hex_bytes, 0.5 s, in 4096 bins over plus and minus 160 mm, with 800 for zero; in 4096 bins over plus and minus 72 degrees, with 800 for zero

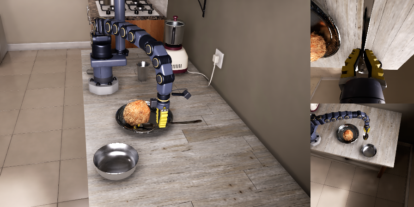R 48 591 857, -3 100 -6, 27 -5 -96, 3. Camera 730, 2 51 86, 100 -5 0

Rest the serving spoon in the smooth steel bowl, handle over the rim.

339A2C6BD76789A81CFFF
